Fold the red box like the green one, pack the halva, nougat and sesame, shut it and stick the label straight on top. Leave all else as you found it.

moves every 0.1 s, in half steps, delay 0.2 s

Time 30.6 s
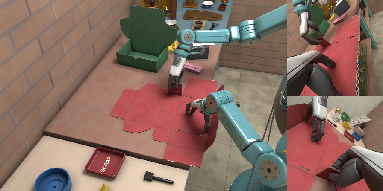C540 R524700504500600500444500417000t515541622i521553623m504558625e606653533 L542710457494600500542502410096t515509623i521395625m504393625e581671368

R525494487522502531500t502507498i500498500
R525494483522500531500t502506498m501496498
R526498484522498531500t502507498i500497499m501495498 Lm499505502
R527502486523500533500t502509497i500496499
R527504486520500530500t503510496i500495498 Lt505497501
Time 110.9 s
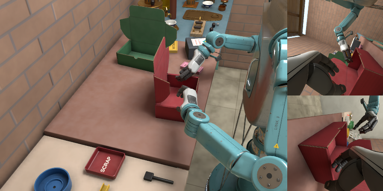C540 R531694517435572524464498407040t514518624i521574625m504573625e636673545 L523682456464570561472555421036t515479625i521428626m505428626e565648346

R510476548474508488500e504484533 L496530524475496525500
R504484563471508487500e503480540 L486532523475492527500
R499488571469508488500 L478532518473490528500
R497490572469510491500 L473532514471492529500
R493492570469510495500 L471532511471492529500
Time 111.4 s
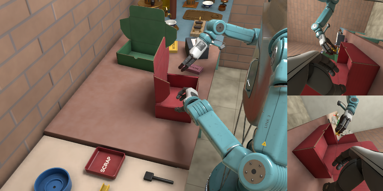C540 R536686526445583510456481412050t515514624i521579626m504579625e638669552 L522689461448573545464529411036t515479625i521428626m505428626e562654352

R482494563468510498500 L472530512471494529500
R464498552468510498500 L474530511472494527500
R450504540469510500500 L472530512475494525500
R441508529469510503500 L471532511484496517500
R437508524470512504500 L471530511493498507500
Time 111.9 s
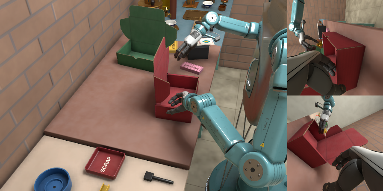C540 R532684542449585490448460424050t515514624i521579626m504579625e636666558 L514696464428565524466497406036t515479625i521428626m505428626e567666365

R437508520471512506500 L470528509
R441508510471510506500 L476530507t500494500i500507500m500506500
R449506489470510504500 L489530505
R460504466470512504500 L498530501t500494500i500508500m500506500
R475504447470512504500 L501530497t500495500i500507500m500506500
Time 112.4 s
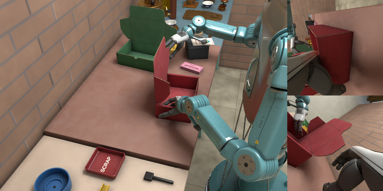C540 R517686548444578472444440443050t515514624i521579626m504579625e621669554 L507704466423561518469488406033t515478625i521429626m505429626e566669372

R498504450474510504500 L500534496t500495500i500507500m500506500
R530502468 L499532494498500504500t500495499i500508499m500506499
R554500485 Lt499495499i500508499m500506499
R566498493 L498528492t499495500i500507500m500506500
R565500484496498505500 Lt500501500i500501500
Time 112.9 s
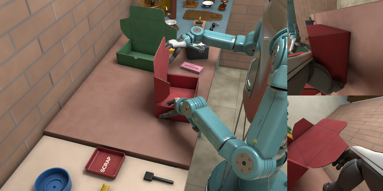C540 R513686537438568461442427463050t515514624i521579626m504579625e621673544 L507707467425564518468490406013t516469625i521442626m505440626e565669373

R562498467489498513500 Li500500499m500505500
R548500464489500516500 Lt501495499i500507498m500502499
R524500478495500510500 Lt502482495i499516495m500505497
R506500494 Lt503471489i498523491m500509495
Lt504469486i497525488m500511494
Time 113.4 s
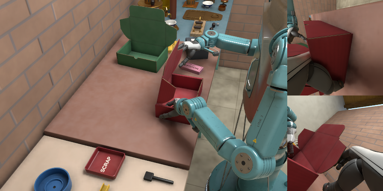C540 R529686532434562457448421467050t515514624i521579626m504579625e637675536 L507708467426564518468489406008t515468624i521444626m505445626e564669373

R499500498500500500500
R501500497
R528502488498508504500i501501499
R555504476495516508500
R549494454494514513500e568494447
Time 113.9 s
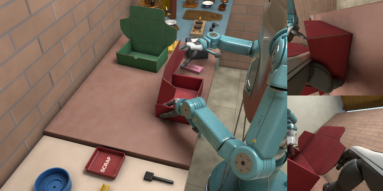C540 R531685531433560457449420468050t515514624i521579626m504579625e638676535 L507708467426564519467490406003t515464624i521446626m504446625e564668372

R521484438492506517500e544492468
R502486450494500513500e518496487
Ri501502501e506500494
hold
Ri501502501
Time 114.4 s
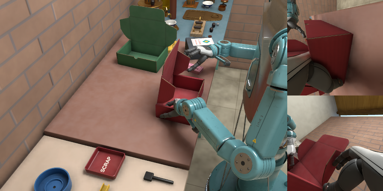C540 R538683520424551460455414477050t515514624i521578624m504579625e650675525 L507708467426564519467490406003t515464624i521446626m504446625e564668372

hold
R487496489500500500500t500498500i501504500m500503500e495500508
R468484470500502500500i501505500e488500519
R449482454e472506515
R438490449e454512505
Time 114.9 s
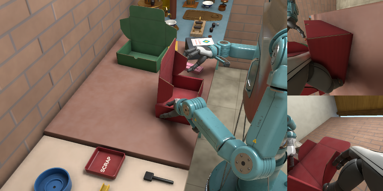C540 R536682519423550460455414477052t515513624i521580625m504580625e650675525 L507708467426564518467489406003t515464624i521446626m504446625e564668372

R430500458e445512513
R427510481e437508520
R441512499i499499500m501502501e446506515
R465508505i499498500e467504504
Re489502502
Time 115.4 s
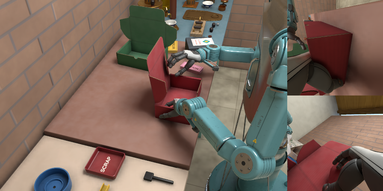C540 R520681510423550460456413477055t515512624i522584625m504580624e638677529 L507708467425564517468489406003t515465624i521447626m504447625e564669373

R494502501m500502501
R512500500i500499500
R545494496m499503501
R569490509
R568490543
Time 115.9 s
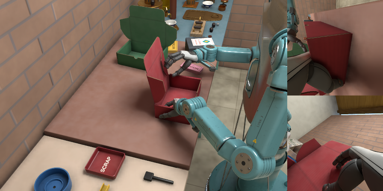C540 R520682510423550460455413477055t515512624i521582625m505582625e635677529 L506708467425564517469489406003t515465624i521447626m504447625e565669373

R551494567
R533498573m500499500
R518500557
R507502531
hold
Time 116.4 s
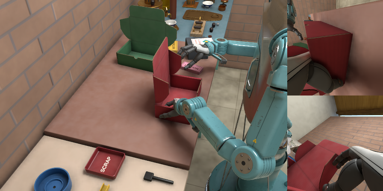C540 R533680521423550460455414477055t515512624i521582625m504583626e648674533 L507708467425564517469489406003t515465624i521447626m504447625e564669373

hold
hold
hold
hold
Re501498506
Re504492518
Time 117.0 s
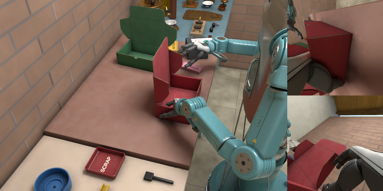C540 R535680525423550460455414477055t515512624i521582625m504583626e649673534 L507708467425564517469489406003t515465624i521447626m504447625e564669373

R498500501t500499500i500501500e508488528
R504482500499506503500t500493500i500507500m500506499e520488521
R515458498499514503500t500488500i500512500m500511499
R520440495498518504500t500484500i500516500m500516500
R519436493499520505500t500483499i500516499m500517500
